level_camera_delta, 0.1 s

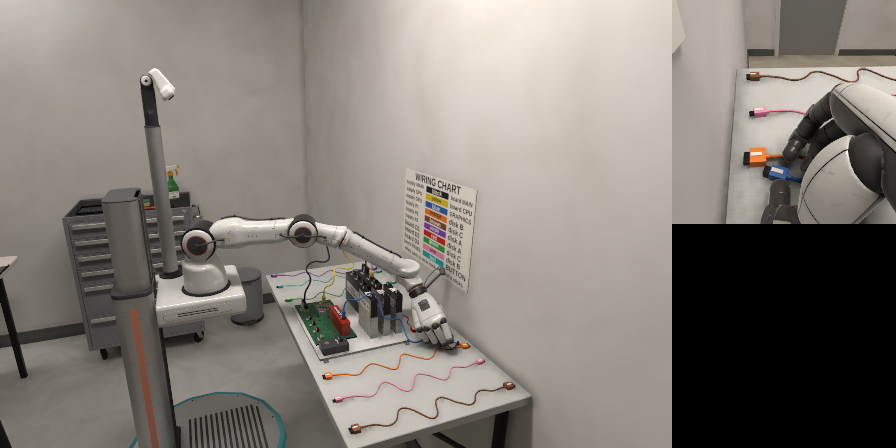R 395 811 1243, 52 85 -12, -10 -8 -99, 12, tips 25 43 154, 25 90 156, 9 62 105, -14 57 94, -30 56 85. Base. Camera 814, 0 29 96, 100 1 0

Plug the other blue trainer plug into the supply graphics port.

R500500499501500499492t500506500i500496500m500500499r500500500l500499499 B500500500
